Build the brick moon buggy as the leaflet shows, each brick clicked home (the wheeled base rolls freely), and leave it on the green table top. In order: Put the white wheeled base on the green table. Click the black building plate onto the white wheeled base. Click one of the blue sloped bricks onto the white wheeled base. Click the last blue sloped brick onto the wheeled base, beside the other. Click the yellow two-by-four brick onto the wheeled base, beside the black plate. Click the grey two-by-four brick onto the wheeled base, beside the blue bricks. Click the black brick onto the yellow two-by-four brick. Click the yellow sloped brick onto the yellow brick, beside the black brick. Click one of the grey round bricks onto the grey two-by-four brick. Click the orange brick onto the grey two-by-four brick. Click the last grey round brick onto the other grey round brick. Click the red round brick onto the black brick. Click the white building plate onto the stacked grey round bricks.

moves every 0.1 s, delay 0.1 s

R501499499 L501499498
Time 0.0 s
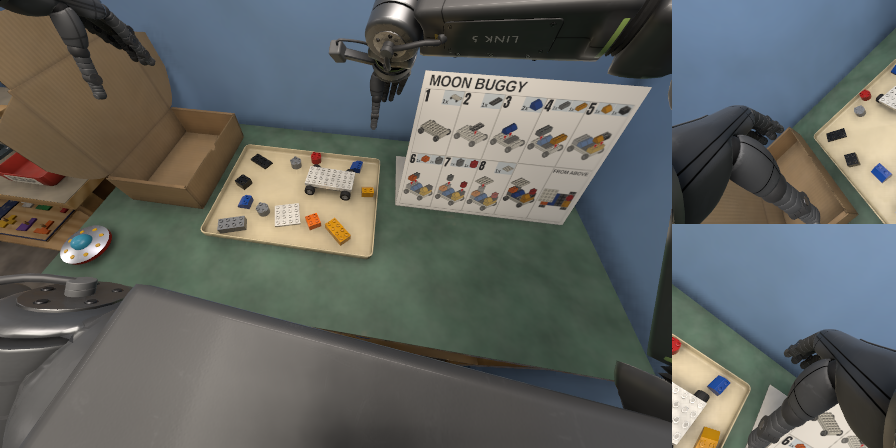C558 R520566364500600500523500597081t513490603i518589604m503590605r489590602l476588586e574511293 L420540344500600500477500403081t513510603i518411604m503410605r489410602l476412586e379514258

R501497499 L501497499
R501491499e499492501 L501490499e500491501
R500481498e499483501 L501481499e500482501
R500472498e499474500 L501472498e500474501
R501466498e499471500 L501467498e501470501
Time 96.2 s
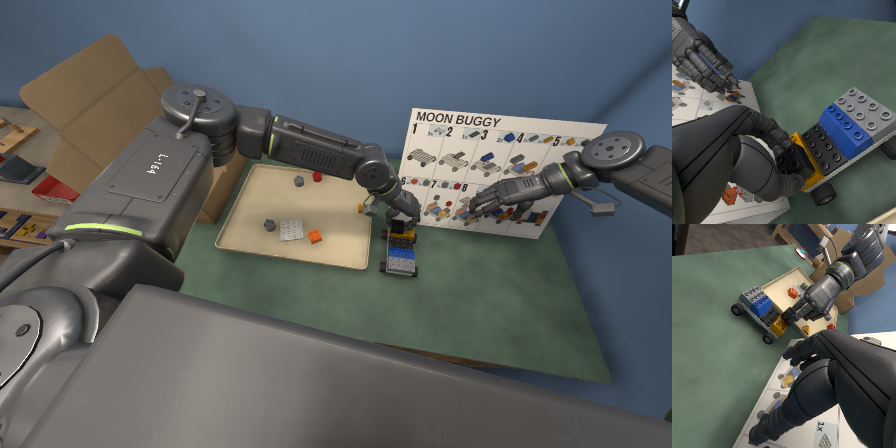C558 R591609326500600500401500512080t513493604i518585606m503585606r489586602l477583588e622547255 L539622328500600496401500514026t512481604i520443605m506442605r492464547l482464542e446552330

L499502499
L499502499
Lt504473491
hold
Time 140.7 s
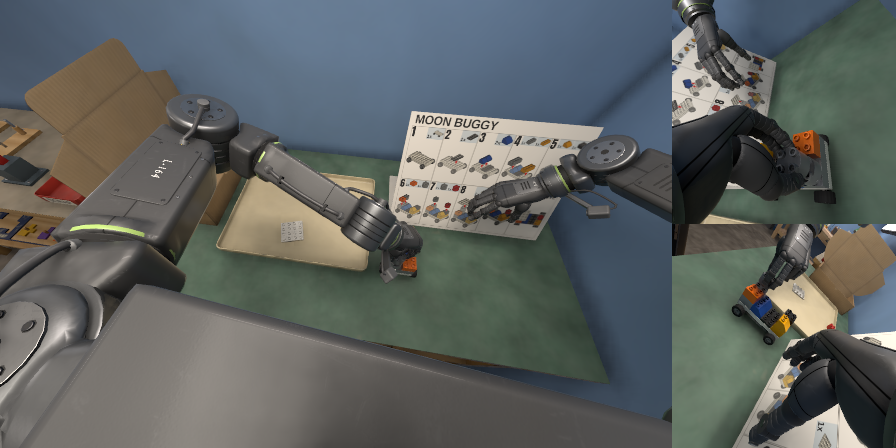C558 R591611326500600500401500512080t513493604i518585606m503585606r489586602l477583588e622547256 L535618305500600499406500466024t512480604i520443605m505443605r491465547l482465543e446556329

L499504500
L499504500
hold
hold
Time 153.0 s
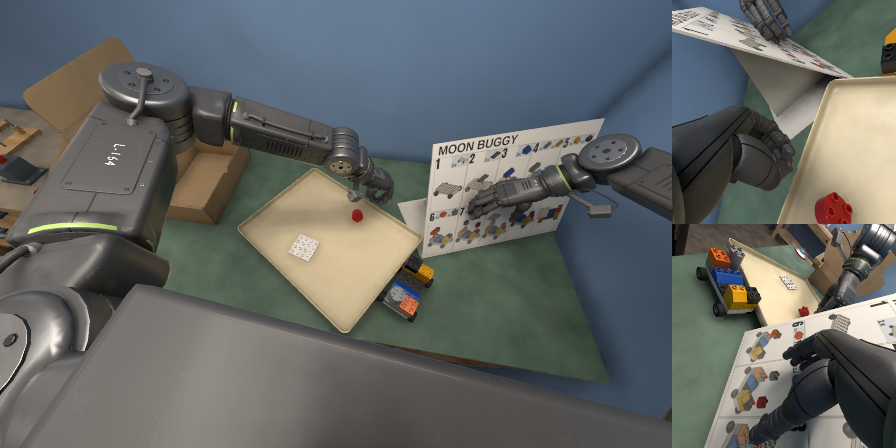C558 R591610326500600500401500512080t513493604i518585606m503585606r489586602l477584588e622547255 L529616339499600501401499486000t514457598i519451603m505452601r491464547l482465543e438544329

Rl499502499 L529501468499523499500t499511507i501498503m501499504
L518503479500515499500t499508505i501500502r500501507
Rl499501499 L510504487500509499500t500499502i501505500m500504501
L504504493t500496501i500507500m500505500
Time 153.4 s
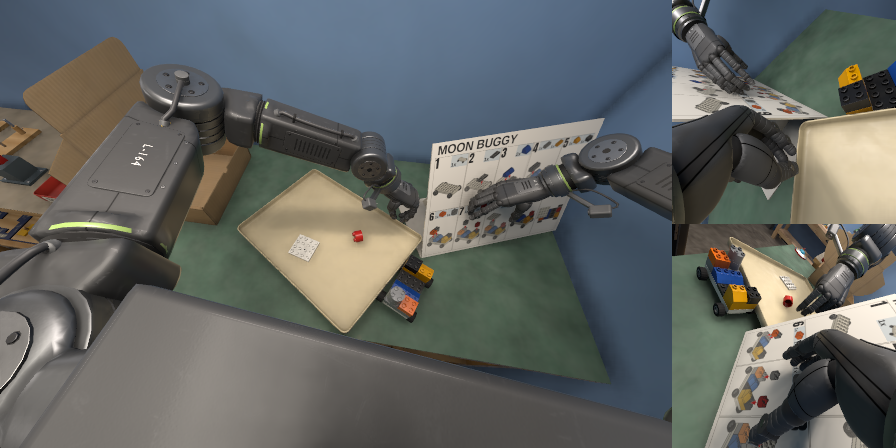C558 R591610326500600500401500512080t513493604i518585606m503585606r489586602l477586587e622547255 L538616329499600501401499511005t513468604i520450606m506451606r492466555l482468550e445547330

Lt500496500i500506500m500506500
Rl499500501 Lt500497499i500503499m500502499
Lt501488495i499506497m499506497r500500499l500499499
Lt502481492i498509496m499509495r500500497l500500498
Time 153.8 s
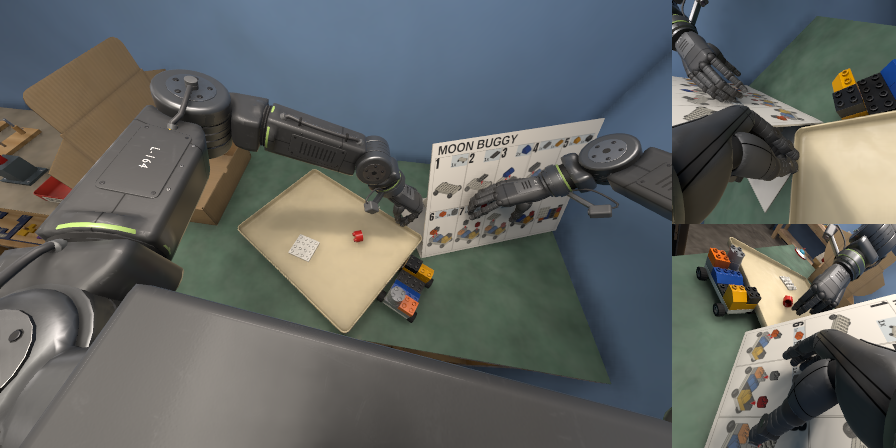C558 R591610326500600500401500512080t513493604i518585606m503585606r489586602l477586587e622547255 L539617328499600501401499513000t513464605i520456605m506456605r491466556l482468550e446548330

Rl499498501 Lt501486495i498506498m499507497l501500498
Lt500497499i499502499m500502499l501500498
Li499502499r500500498l501500498
Lm500502499r500500498l500500498
R499499499500500500500 L498499500i500502500m500502500
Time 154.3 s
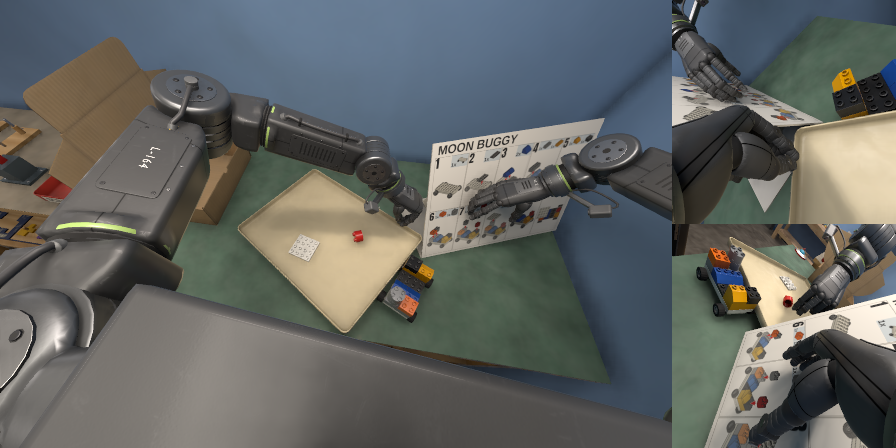C558 R591610326500600500401500512080t513493604i518585606m503585606r489586602l477584588e622547255 L539617328499600501401499513000t513463604i520457605m505457605r492466552l483467547e446548330

Lt501496499r500499499l500499499
Rl499499501
Li499502499
Lt500497499m500501499
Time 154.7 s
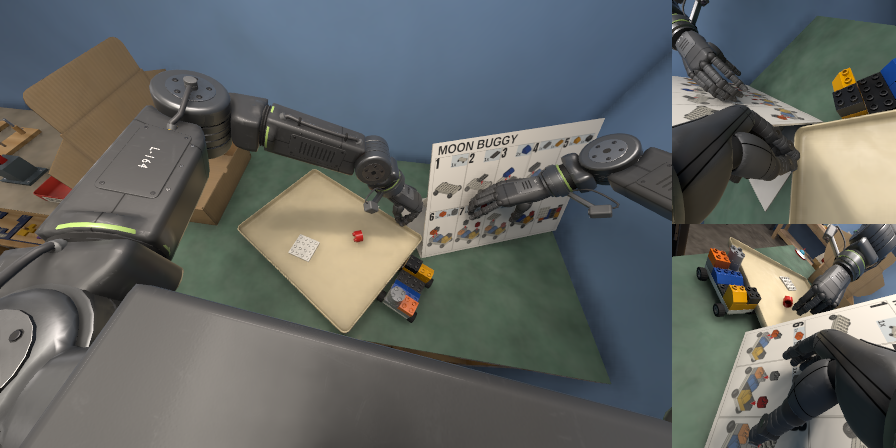C558 R591610326500600500401500512080t513493604i518585606m503585606r489586602l477584588e622547255 L539617328499600501401499513000t513463604i520457606m505457606r492465551l482466546e446548330

Rl499501499 Lr500500501l500500501
hold
Lt500496498
hold
Rl500503498 Lm499502499
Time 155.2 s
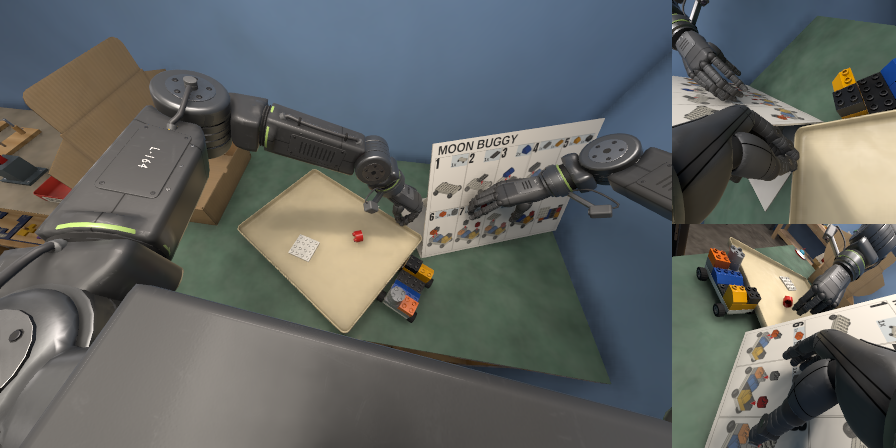C558 R591610326500600500401500512080t513493604i518585606m503585606r489586602l477582589e622547255 L539617328499600501401499513000t513463604i520456605m505457605r492465552l482466547e446548330

R499499498 L499500500500498500500t500498499i499501499m500500499
R499498495 L498501502499494500500t500506501i500494500m500494500r500500501l500500501
R500496491 L497502506499487500500t500515501i501487501m501486500r500501503
R500495488 L495503510498479500500t500517500i500487500m500485500l500500501e498492501
R501494487e503498494 L494504514498471499500t500513500i500490500r500501502l500500501e498495500
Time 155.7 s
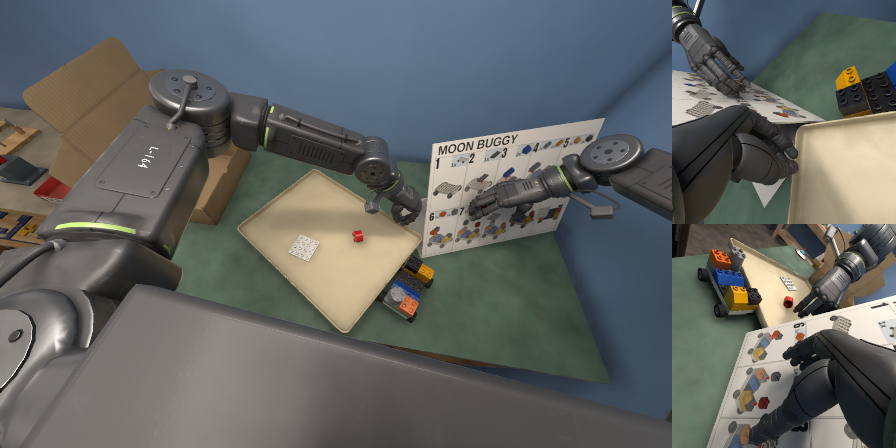C558 R592610325500600500401500512080t513493604i518585606m503585606r489586602l477582589e623547253 L538618330499600500400499505011t513471605i520448606m505448605r492466554l482466548e446547330

R500495487e503498495 L493506517498464499500r500500501l500500501e495504500
R500496490 L493509520498458498500i500497500r500500501l500500501e492517499
L493510522497455498500e495523499
R499498497 L493510521498456497500
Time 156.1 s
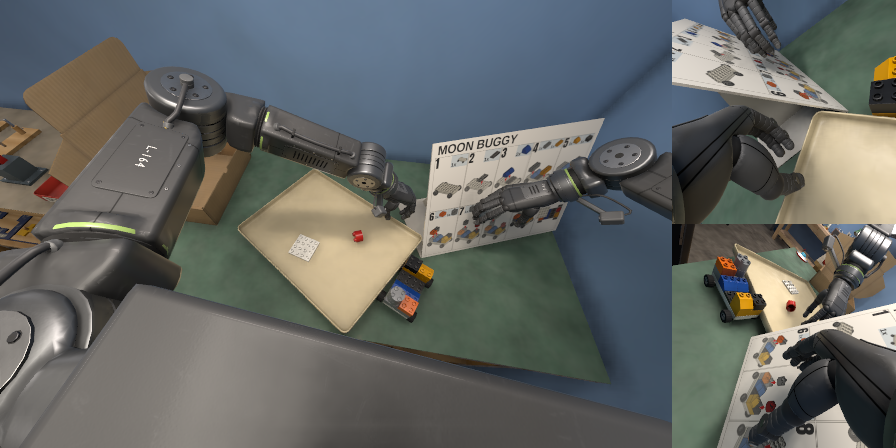C558 R592608321500600500401500512080t513493604i518585606m503585606r489586602l477582589e624546250 L536620335500600497406499467028t513481605i520441605m505440605r492466555l482467549e444550330

L493511519498461497500l501501501
L494510515499469498500
L496510510500478498500
L497508505500487499500
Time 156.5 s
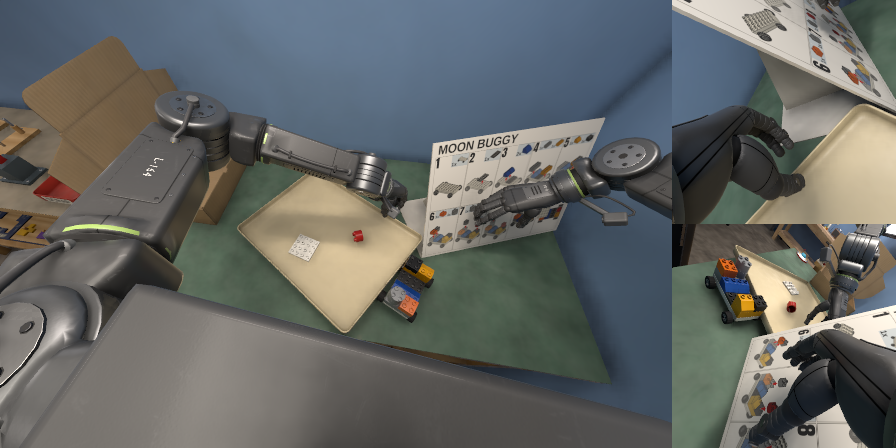C558 R592608321500600500401500512080t513493604i518585606m503585606r489586602l477582589e624546250 L535623341504600495426500432028t513481605i520440605m505440605r492467556l482467550e443557329

L498505502
L498502501500497500500
hold
hold
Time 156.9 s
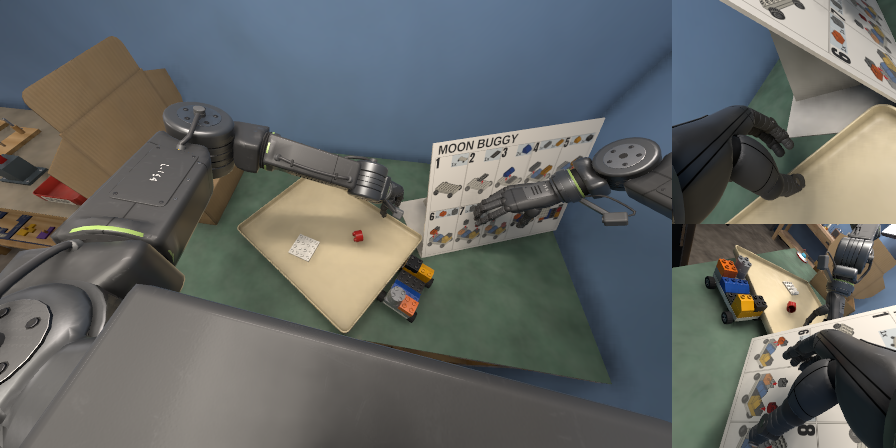C558 R592608321500600500401500512080t513493604i518585606m503585606r489586602l477582589e624546250 L534625342505600495432500426028t513481605i520440605m505440605r492467556l482467550e444558329

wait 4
R498498499
hold
hold
hold
L499505499t500496500i500503500m500502500
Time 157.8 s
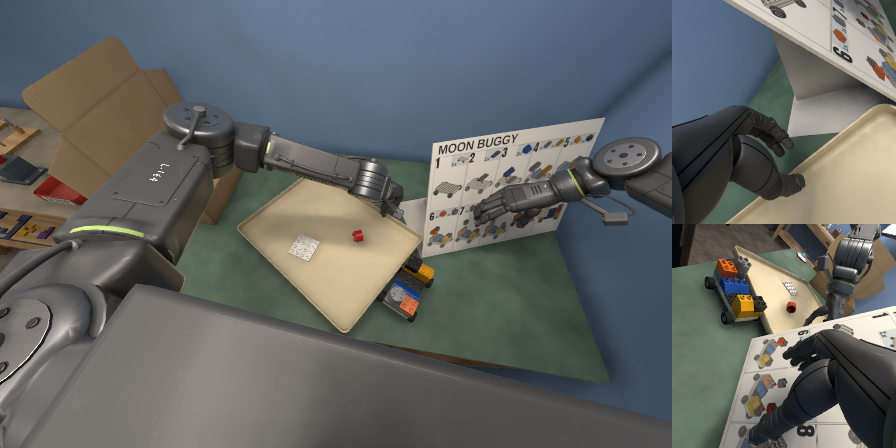C558 R592607321500600500401500512080t513493604i518585606m503585606r489586602l477582589e624545250 L534625342505600496433500426028t513481605i520440605m505440605r492467556l482467550e444558329

L499511499t500496499i500502500m500501500
L498515499t501488497i499506499m500505499r500499499l500500499
L498516499t500498500i500503500m500503500r500499500l500499500
L498513499t500493499i499504499m500503499r500500499
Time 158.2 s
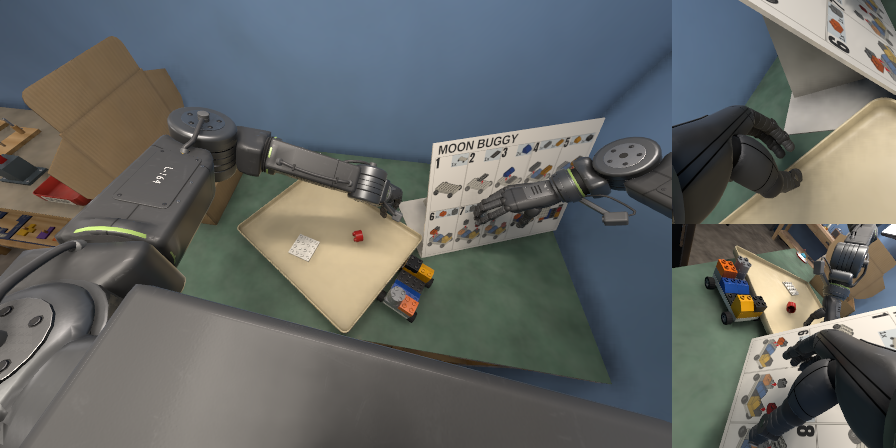C558 R592607321500600500401500512080t513493604i518585606m503585606r489586602l477582589e624545250 L534629342505600495432500426016t513473603i520445605m505444604r492466555l482467549e444561329

L499510499t499504502i500500501m500500501r500500501l500500501
Lt500496499i500503499m500503499r500501500l500501500
Lt500504501i501499501m500500501
hold
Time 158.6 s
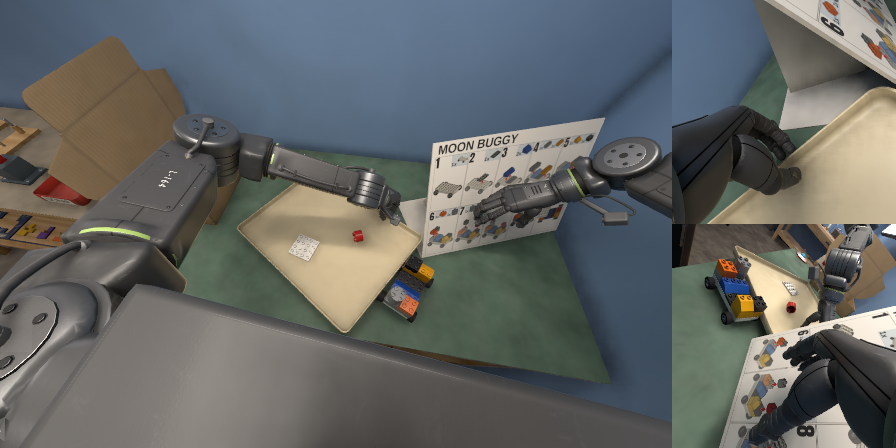C558 R592607321500600500401500512080t513493604i518585606m503585606r489586602l477582589e624545250 L534632342505600496433500426014t513473604i520447605m505446604r492467555l482468550e444563328

hold
Li500499500r500499500
hold
Lt500497500i500505500m500503500
Lt500494500i500506500m500505500
Li500507500m500505500
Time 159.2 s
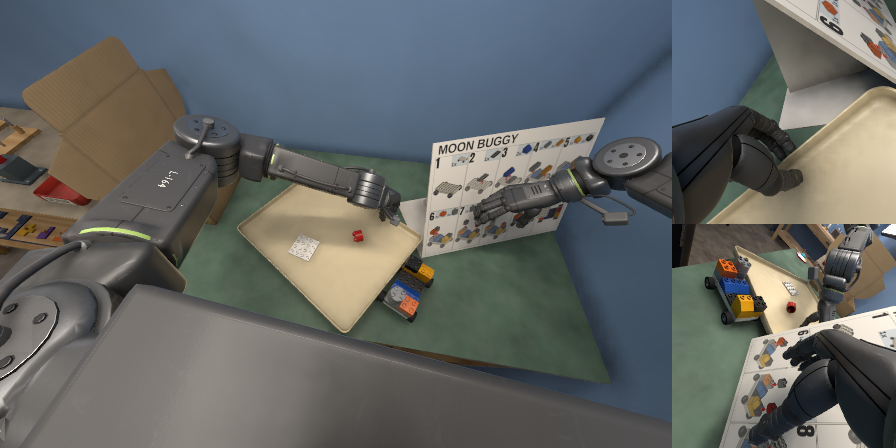C558 R592607321500600500401500512080t513493604i518585606m503585606r489586602l477582589e624545250 L534632342505600496433500426016t513475605i520447606m505446605r492466555l482468550e444563328

Lt500495500i500507500m500505500
Lt500495500i500507500m500505500
Lt500495500i499501499m500505500
Lt500495500i499499499m500505500
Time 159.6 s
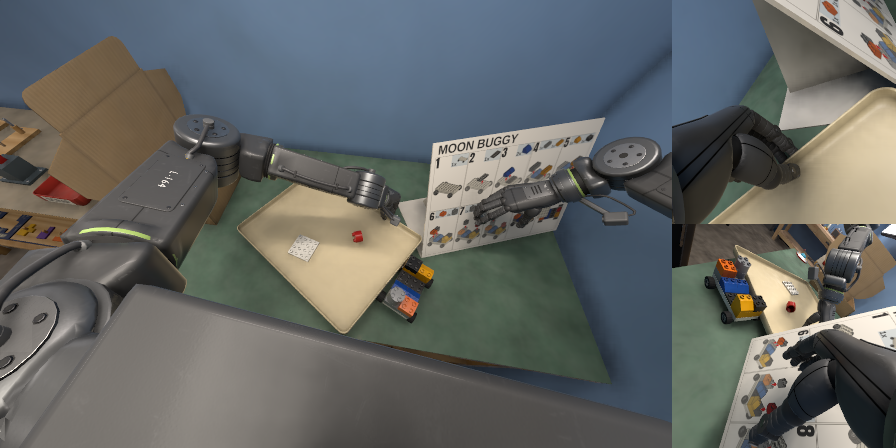C558 R592607321500600500401500512080t513493604i518585606m503585606r489586602l477582589e624545250 L534632342505600496433500426002t513469605i521454606m505453606r492466555l482468550e444563328

Lt500495499i499505499m500502499
Lt501486494i498511497m500506496r500500499l500499499
Lt503477488i497516494m499511493r500500497l501500498
Lt503475487i496516493m499512493l501500498
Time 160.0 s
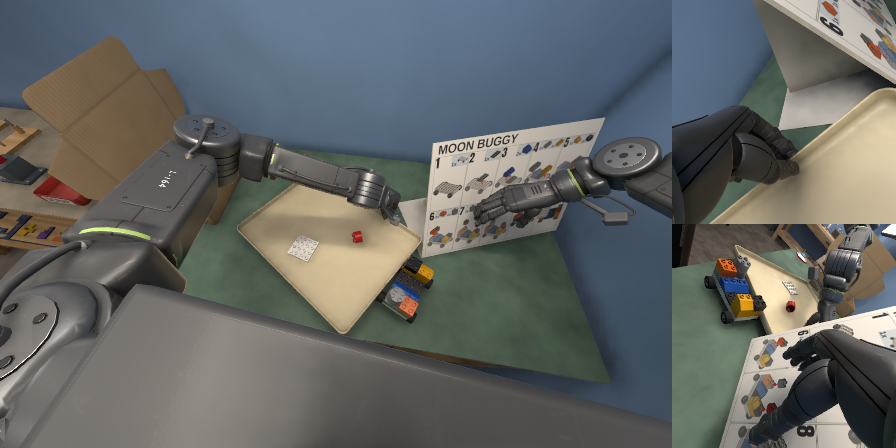C558 R592607321500600500401500512080t513493604i518585606m503585606r489586602l477582589e624545250 L534632342505600496433500426000t513467605i520456606m505455605r492466555l482467549e444563328

Lt503473486i496513494m499509494l501500498
Li495511494m500508495r500500498l500500498
Lr500500498l500500498
Lt505474487m499508496r500500498l500500498
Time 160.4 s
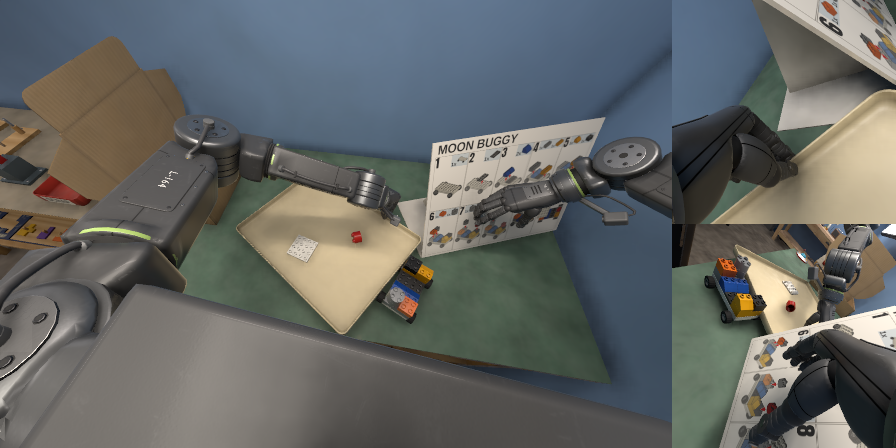C558 R592607321500600500401500512080t513493604i518585606m503585606r489586602l477582589e624545250 L534632342505600496433500426000t512468605i520458605m507457604r492466552l483467547e444563328

L498498500
L497498502i494510495m498507496r500500498l500499498e499496500
L495498505e497495500
L493497508e497493501
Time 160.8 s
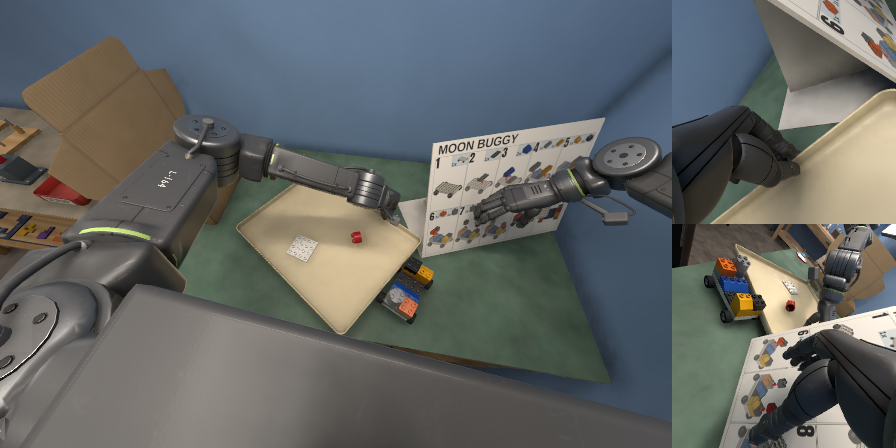C558 R592608321500600500401500512080t513493604i518585606m503585606r489586602l477582589e624545250 L534632343505600496433500426000t514468605i523459605m506458604r492466549l482467544e444562328

L490498510500499500500m498506496r499499499l500499499
L488499513500497500500
L486502515501495501500
L486505517502494502500t503473486m498506497r500499499l500499499
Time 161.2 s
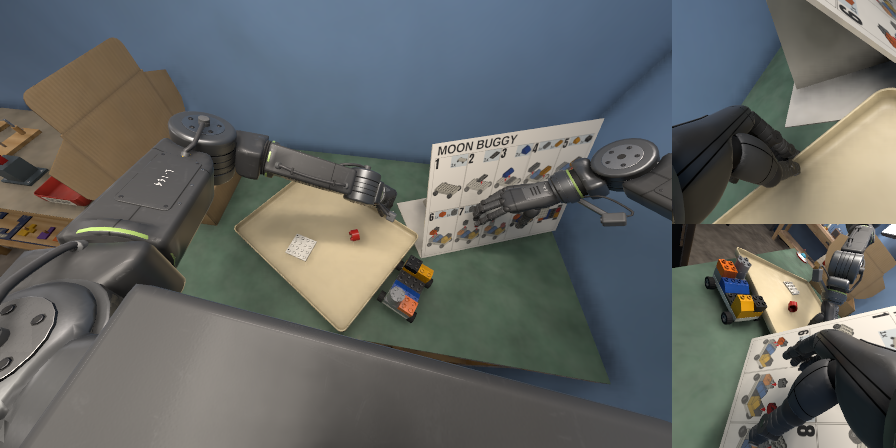C558 R592608321500600500401500512080t513493604i518585606m503585606r489586602l477582589e624546250 L531632346505600496434500425000t514468605i522459605m506458603r491465548l482466543e442562328

L485508519502493503500
L484511520502492503500
L483511521502491503500
L483509521502491503500
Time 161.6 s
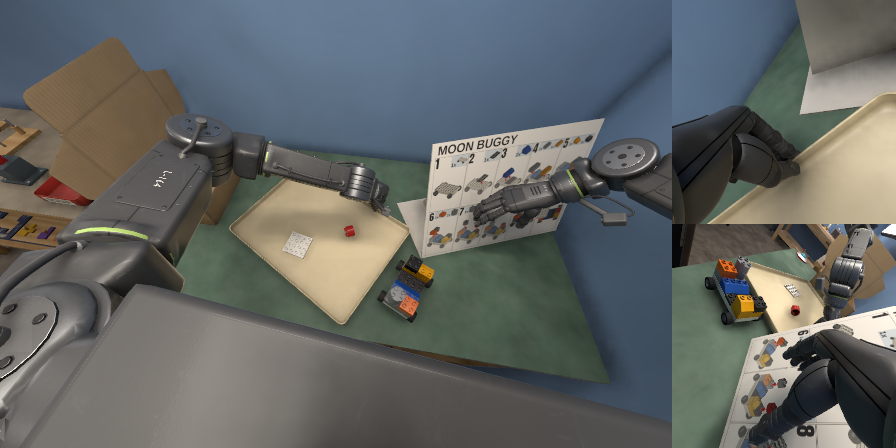C558 R592608321500600500401500512080t513493604i518585606m503585606r489586602l477582589e624546250 L527635352502600498440500420000t514468604i522459605m505457604r492465547l482465542e441563328

L482505521502491502500
L482502520501491501500
L482500521501491501500
L483499521500491500500i495512494m499506497r500499499e497497500
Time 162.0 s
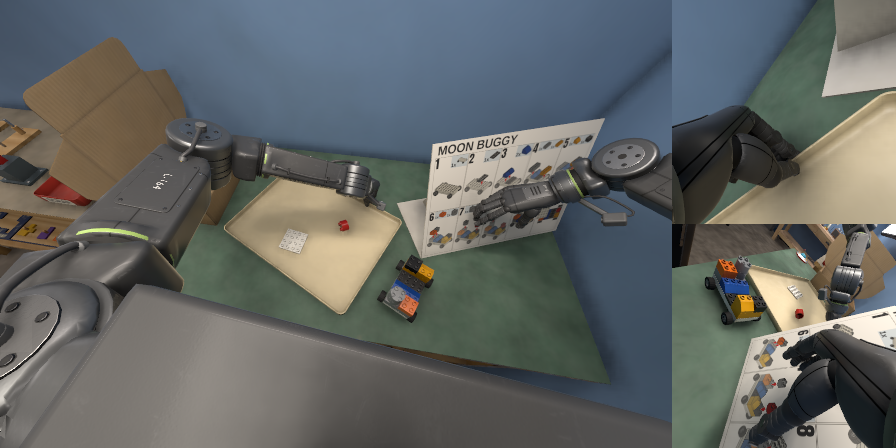C558 R592608321500600500401500512080t513493604i518585606m503585606r489586602l477582589e624546250 L522637359500600500449500414000t513468604i522459605m505457604r492465547l482465542e440564327

L483499521500491500500
L483499521500491500500t504472485
L482499521500491500500t506473486
L482499521500491500500
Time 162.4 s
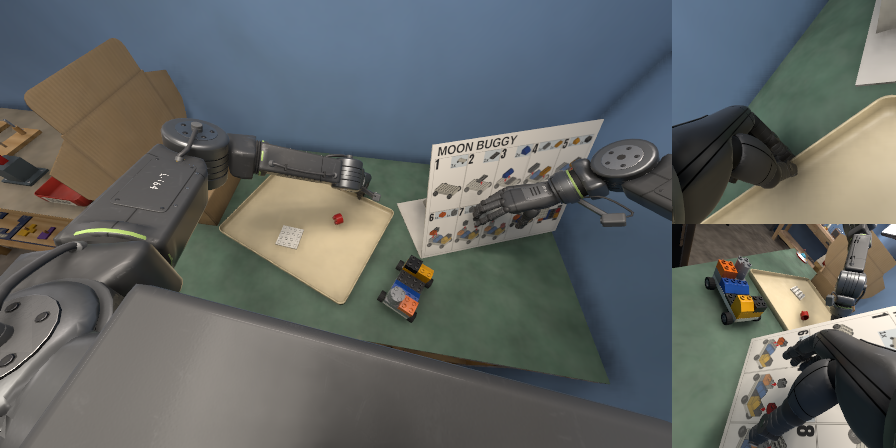C558 R592608321500600500401500512080t513493604i518585606m503585606r489586602l477582589e624546250 L517638366500600499458499409000t510467604i515458605m505457604r492464547l482465542e438564327

L482499521501491500500
L483498521501491500500
L483498522501491500500
L483499522500491500500
